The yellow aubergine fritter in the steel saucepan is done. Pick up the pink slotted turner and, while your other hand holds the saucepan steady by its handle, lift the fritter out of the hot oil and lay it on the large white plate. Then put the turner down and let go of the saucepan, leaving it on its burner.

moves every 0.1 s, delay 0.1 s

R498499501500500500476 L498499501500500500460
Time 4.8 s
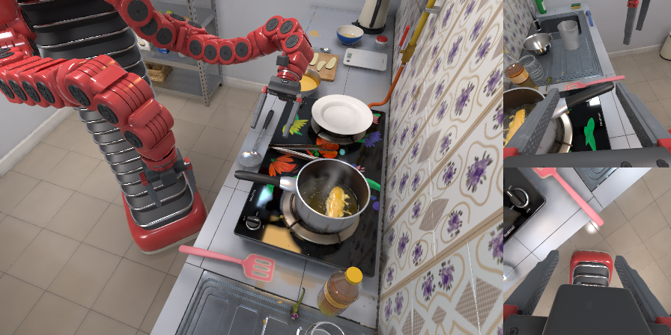C552 R450648345500600500410500456080e406579369 L508631385465550421409501541080e494615464

R497496499499499499500 L500499498500499499460
R496493497498497498500 L503500494501497497460
R492487491496494495500 L507502485503494493460e494500480
R489480486494491492500e473504490 L511504475506491489473e487505462
R485472480492487489500e460498488 L512506466508487485500e476507443
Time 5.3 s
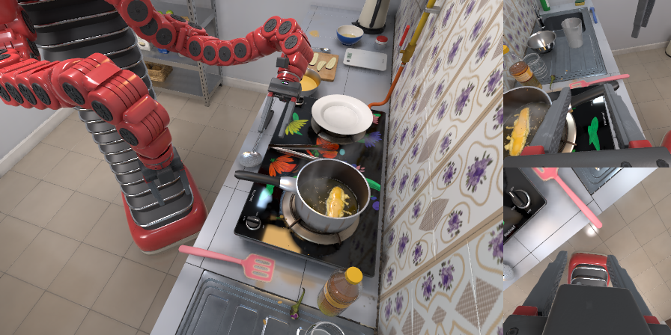C552 R449646344503600497412501453056e404580369 L510631382469552420408504538039e493615462

R481467476491483487500 L513508459510484481500
R479463474490482486500 L508509457511482479500e446499420
R479462474490481485500 L502508460512481479500
R480461475490482485500 L494508465511482479500
R481462476490482486500 L485507471511483480500
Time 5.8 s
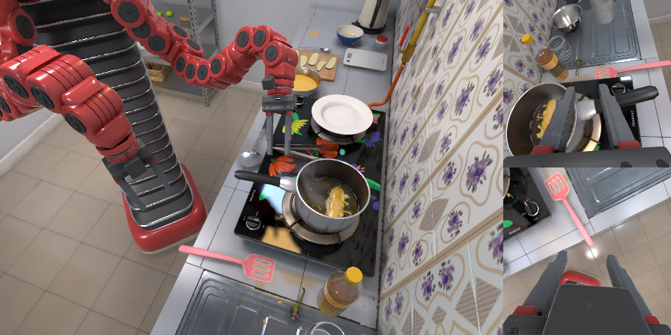C552 R442633334522597487425508434056e387581364 L514635366501566425405525521033e478616437

R482464477490483487500 L478509475511484481500
R483465478490483487500 L470508478511485481500
R484466478491484487500 L464506480511486480500
R484465478490484487500e467500484 L457504482511487479500
R483465477490484487500e463496481 L450502483510487477500
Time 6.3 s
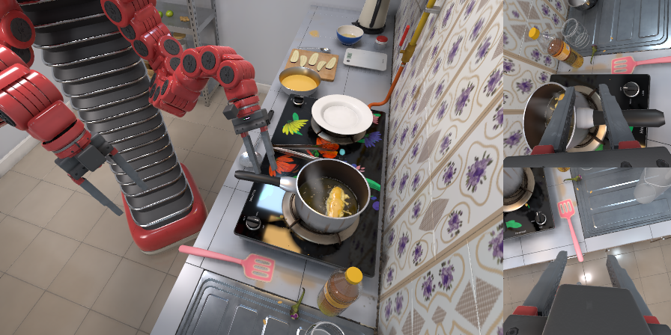C552 R436619325542589482444510418056e373583361 L505638356532571438412546507033e447617410

R483463477490483487500e462495481 L443501484510488476500
R481461477489482486500e458493478 L434500486510488474500e396529484
R481459477489481485500e458494476 L428499488510488472500e396534495
R482461478489483486500e460493477 L424496489508489470500
R485465481491485487500 L423494489506490469500
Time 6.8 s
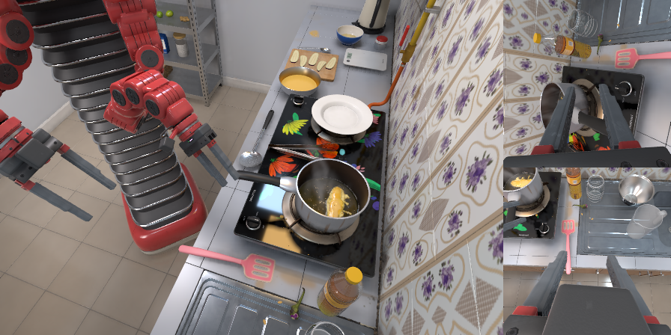C552 R429605315561577482467505406056e358581353 L481639350562563454430571503033e410626400

R488474487493489490500 L425492489505491468500
R493482492495492493500 L429492488503492467500
Re489495496 L435492488502492467500
L440492487500493468500
R500497501 L448491487499493468500
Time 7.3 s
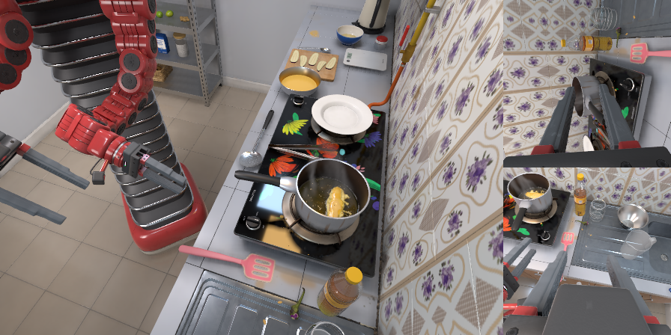C552 R425597311571568485480500402056e348580348 L453637345588533467465594502033e381643405

L455491487499494470500
L465492488498495473500
L473493489498496477500
R501499502 L482495493498497484500
L489496496499498490500
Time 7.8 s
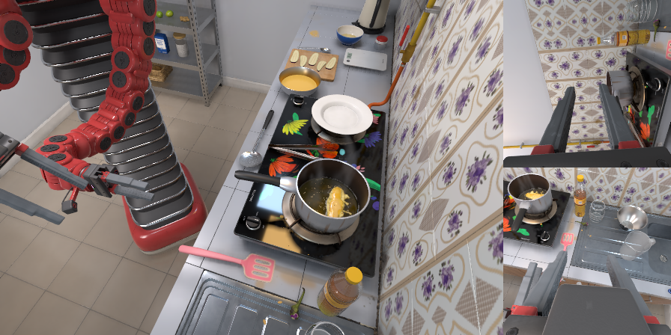C552 R425596310572568485480500402056e347579348 L437635340597497474502600498033e375653404

hold
hold
hold
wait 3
R501499503 L501499502
R501498503 L501498503
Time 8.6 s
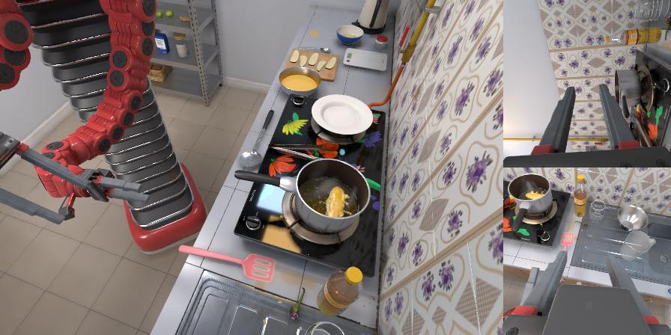C552 R425596310572568485480500402056e347579348 L435634339597491476509600498033e374654403

R501498503
R501498503
hold
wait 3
R501502502e501503499 L501502502e500503499
R501506502e501507499 L501506502e500507499
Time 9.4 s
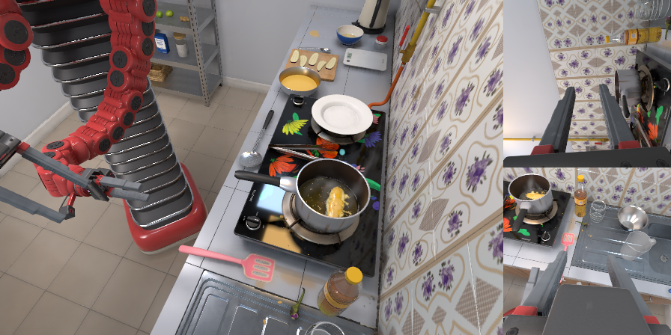C552 R425596311572568485480500402056e347579348 L436634339597491476509600498033e374655403

R501511502e501512499 L501512502e500513499
R501516501e501517499 L500517501e500518499
R500522501e501523499 L500522501e500522499
R500527502e501528500 L500526501e500524500
R500529502e501530500 L500529501e501527500
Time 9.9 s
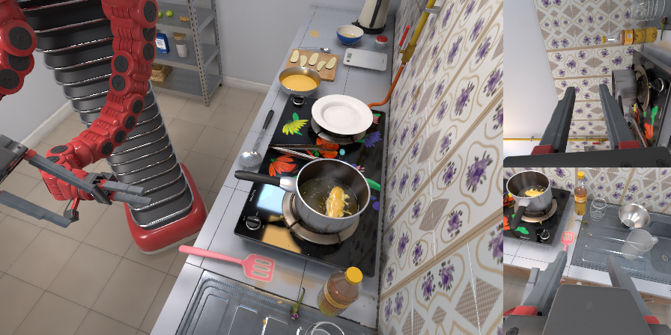C552 R425601311572568485480500402056e347584348 L436639339597491476509600498033e375660403

R501530502e501531500 L501529502e502530499
R501530502e501530499 L501529503e491529501
R501530502e501531499 L502530502e498532499
R501531502e501532499 L501529502e491531501
R500530502e501531499 L502528502e495532500
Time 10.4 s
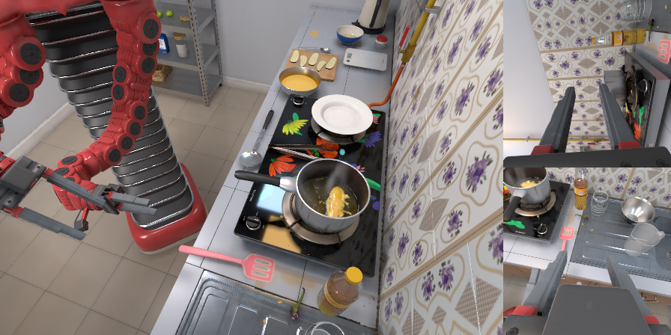C552 R425614311572568485480500402056e348596348 L435652339597491475509600498033e377671403

R501530502e501530499 L501528502e492531501
R501529502e500530499 L501529501e494533500
R501530502e500530499 L501529501e489532501
R500530501e500531499 L501530501e494533500
R500531501e501531499 L501529502e491532501
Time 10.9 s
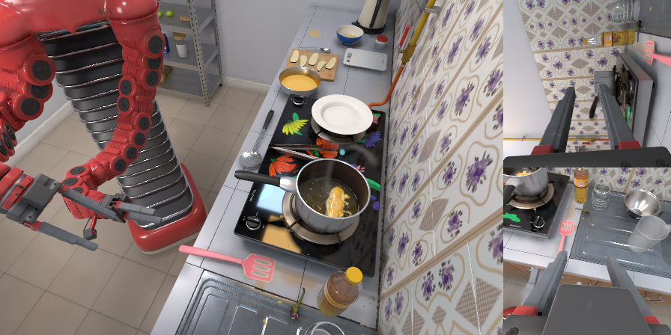C552 R426626311572568485480500402056e348609348 L435664339597491476509600498033e377684403

R500531502e501531499 L501530502e494533501
R501531502e501531499 L501530502e493533501
R501530502e501531499 L501531501e491533501
R500530501e501531499 L501530501e494533500
R500531502e501532499 L501531501e491533501
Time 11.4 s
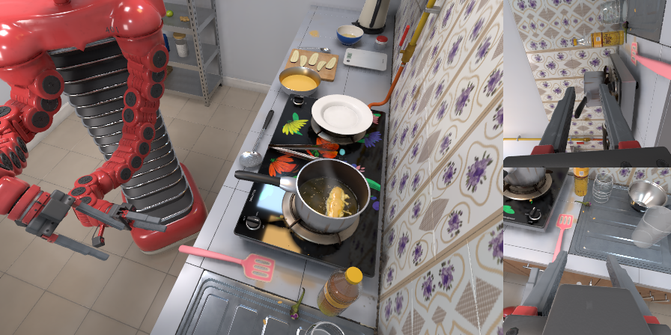C552 R425638311572568485480500402056e348621348 L435676339597491476509600498033e377696403

R500531502e501532500 L501531501e493533501
R501531502e501532500 L501531502e494533501
R501529501e500530499 L501529502e492533501
R501530501e501531499 L501531501e492533501
R500530501e500530499 L501530501e493533500
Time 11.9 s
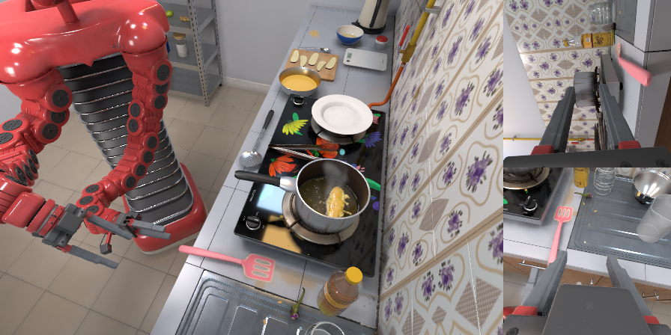C552 R425651311572568485480500402056e348634348 L435689340597491476509600498033e377709403

R500531502e501532500 L501531501e491533501
R500531502e500531500 L501530501e494533501
R500530502e501531499 L501529501e492533501
R501527501e500528499 L501527501e490532501
R501523501e500524498 L501523501e493530500
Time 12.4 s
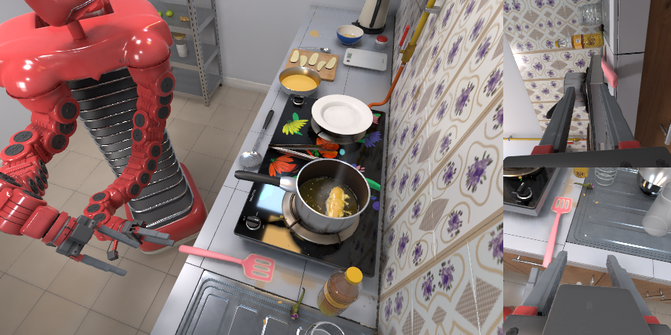C552 R425663311572568485480500402056e347646348 L435701339597491476509600498033e377721403

R501518501 L501518501
R500513502 L500513501e488516502
Le488509502
Le487505502
R500501501 Le484502502
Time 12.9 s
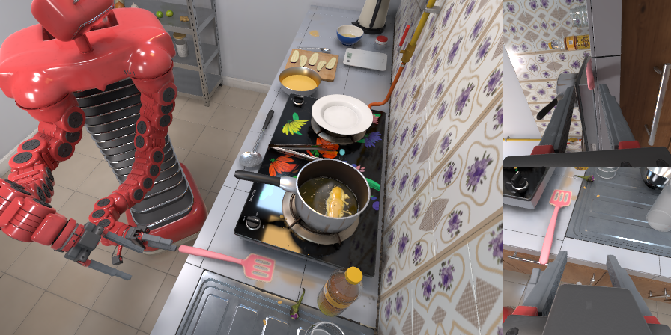C552 R425671311572568485480500402056e347654348 L435710339596490476510600498033e378729403

Le482506502
Le482508502
L502499502e482509502
R500499501 Le482509502
hold
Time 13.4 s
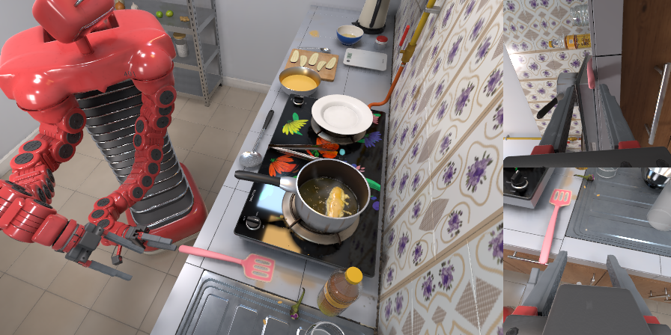C552 R425671311572568485480500402056e347654348 L435709339597491476509600498033e379728402

hold
L504500500500501500500
L507501499
L513502497500500498500
L518501496499500498500
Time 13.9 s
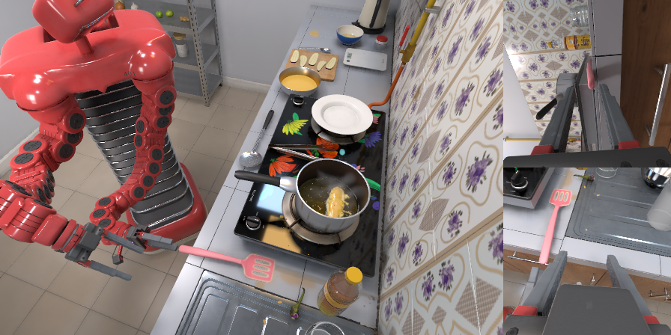C552 R425671311572568485480500402056e347654348 L436709339596491475509600498033e380728403

L523500495499501498500
L525499495
L524498495
L521498496
L515498497
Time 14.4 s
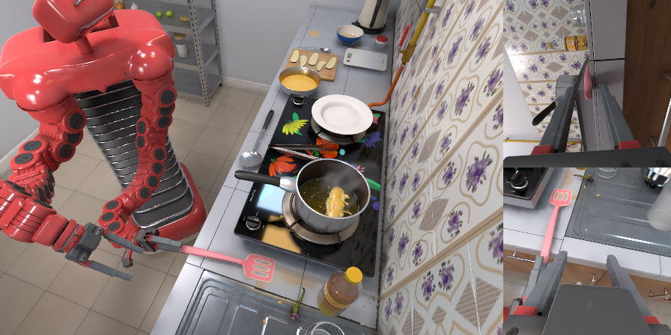C552 R425671311572568485480500402056e347654348 L444709337596488475511599497033e386729402

L510498499
L506498500
hold
L503498500
L503498500500500499467
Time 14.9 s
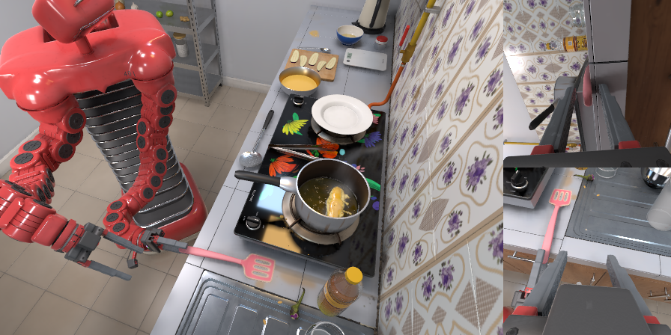C552 R425671311572568485480500402056e347654348 L448709336596489475511599497033e389729401

hold
hold
hold
hold
hold
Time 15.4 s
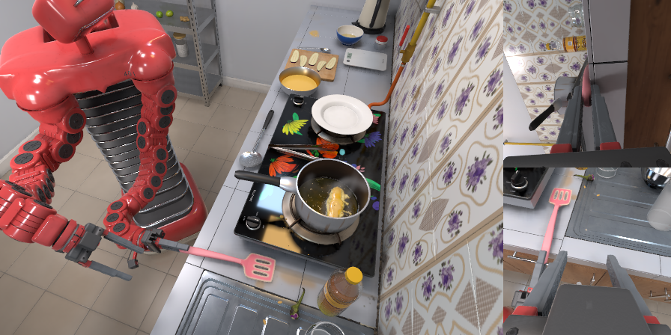C552 R425671311572568485480500402056e347654348 L448709336596489475511599498010e389729401

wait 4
R500498501 L502496501
R500494501 L502493501
R501489501e500490499 L502488501e500489498
R501483502e501484500 L502481501e500482498
R501477503e501478500 L502474501e500475498
R500472502e500472499 L501471501e499471498
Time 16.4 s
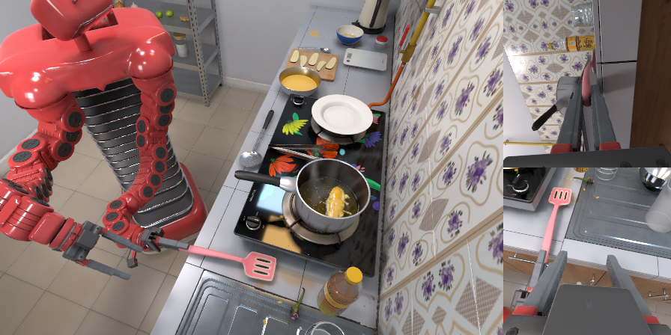C552 R426668311572568485480500402056e347651348 L449706336596488475511599497010e389726401

R500466501e500467499 L500465501e500468497
R500462501e500463498 L500462501e499466497
R500462502e501464499 L500462501e500466497
R501465502e501466499 L500465501e499467498
R501466502e501467499 L500466501e499468498
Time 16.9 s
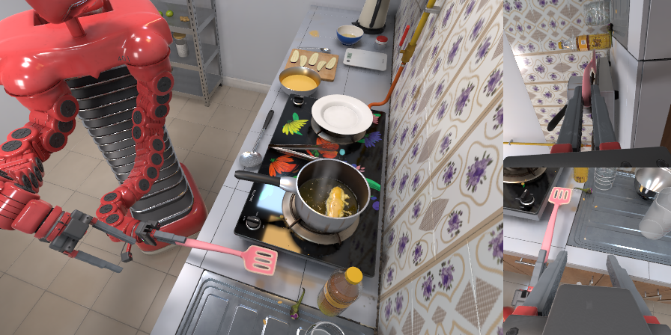C552 R425655311572568485479500402056e347639348 L449693336596488475511599497010e389714401

R501467502e501468499 L501467501e500468498
R501467502e501468499 L501467502e500468498
R501467502e501468499 L501467502e500468499
R501469501e501469499 L500469502e499469498
R500469501e500469499 L500469501e499470498
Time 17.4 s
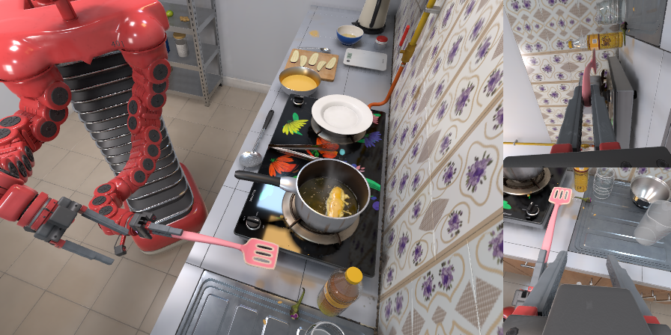C552 R425642311572568485480500402056e347627348 L449680336596488475511599497010e389702401

R500471501e500471499 L500471501e499472498
R500470502e501471499 L500470501e499472498
R500470502e501471500 L501469502e500470498
R501468502e501469499 L501468502e499468498
R501467502e501468499 L501467502e500467498
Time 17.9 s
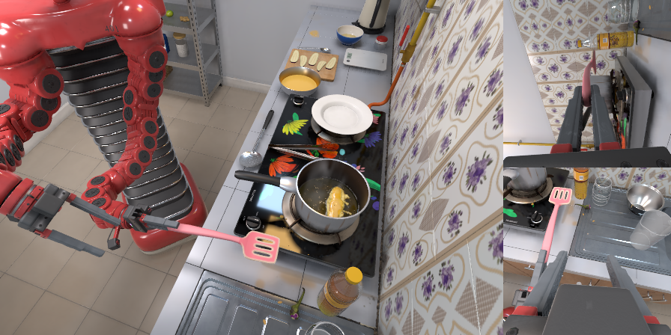C552 R425631311572568485480500402056e347615348 L449669336596488475511599497010e389690401

R500467502e500468499 L500467501e499468498
R500468502e501468499 L500467501e499469498
R500468501e501468499 L500467502e499468498
R501468501e501468499 L500467502e500468498
R501469502e501470499 L501469502e500468499
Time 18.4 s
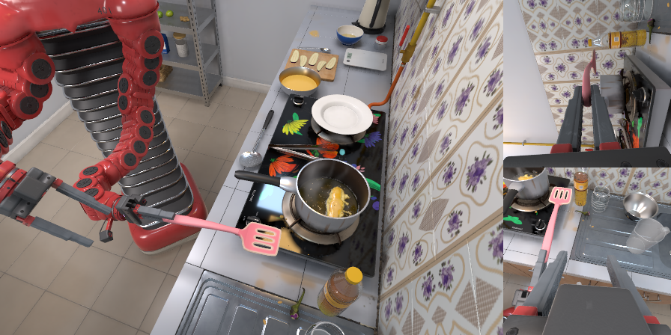C552 R425619311572568485480500402056e347603348 L448656336596488475511599497010e389678401

R501473502 L501473501
R500479502 L501479501
R500486501e500486499 L500486501e499486498
Re501491500 Le498488499
hold
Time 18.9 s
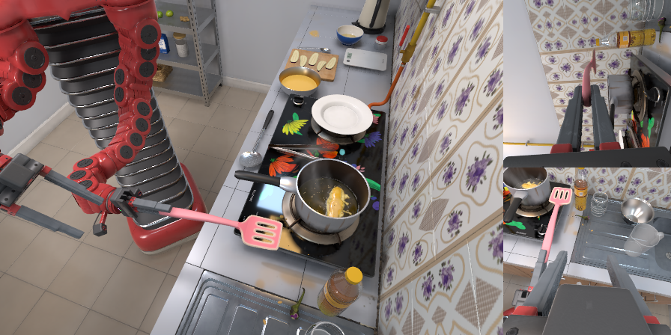C552 R425610311572568485480500402056e347594347 L449648336596488475511599497010e389669401

hold
hold
hold
L501498502
hold
R501498502500500500524 L503497502
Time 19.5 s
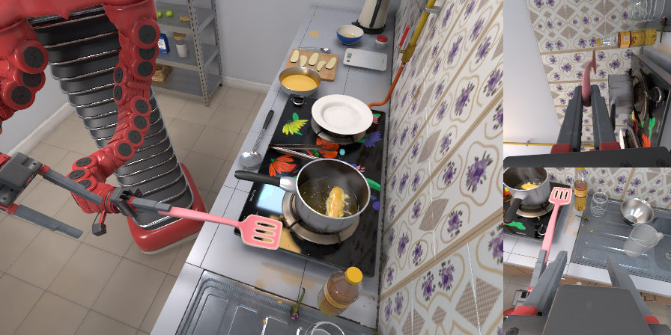C552 R425610311572568485480500402056e347593347 L448648336596488475511599497010e389667401

L509495503499501499500
L519490504499503497500
L534483506499506495500
R501499503 L548475509499510493500
R502500504 L561469512500513492500
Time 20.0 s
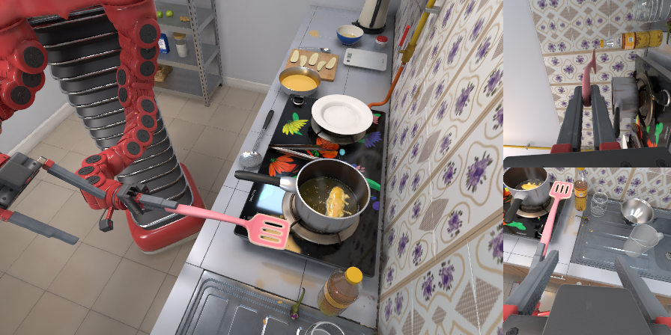C552 R425610311572568485480500402080e347593347 L455645336595486471514599496010e396668403

R505502507 L567465516500515492500
R512506513 L569462520501517492500
R520512521 L566464524502518494500
R529518530 L562466528503518495500e582486559
R535522537500499500500e532526524 L557470532504518497500e573485562
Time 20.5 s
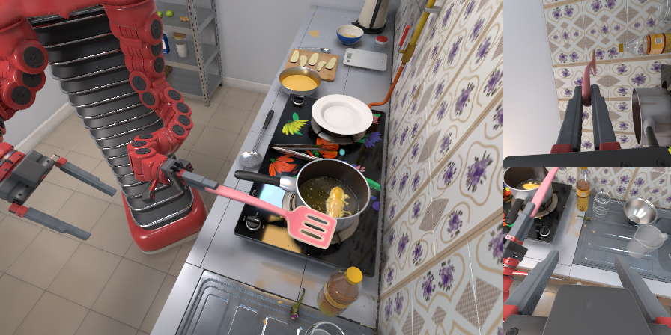C552 R430613315572568485480500402080e349595349 L480632342585480451520598494010e431667417

R540524541e544534529 L554474537504517498500e565484566
R542525543499499500500e555539536 L550477542503517499500e557485569
R545527545500499500500e566543544 L548482547503516501500e550485574
R546528546500499500500e573542552 L547490553504516503500e544485579
R547532548e576540557 L544496559504515504500e535488581
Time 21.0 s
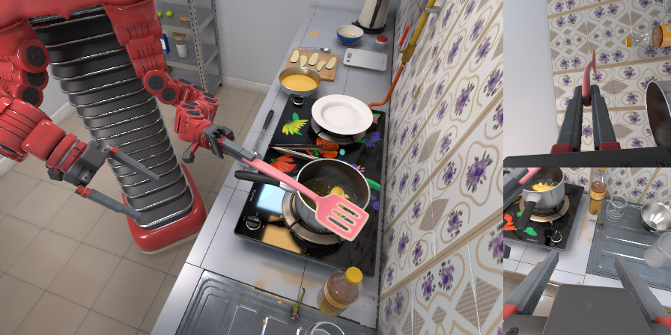C552 R446622330572568486481499402080e367608362 L501624356571484431518598496010e456661443

R549536550501499501500e573538559 L541504565504515505500e528490586
R550537552e565535558 L538510569504514506500e518493585
R550538552e555531556 L535517572504512507500e509496583
R551538553 L532521574503510508500e500499577
R551536554499499501500 L529525574503508509500e495505567
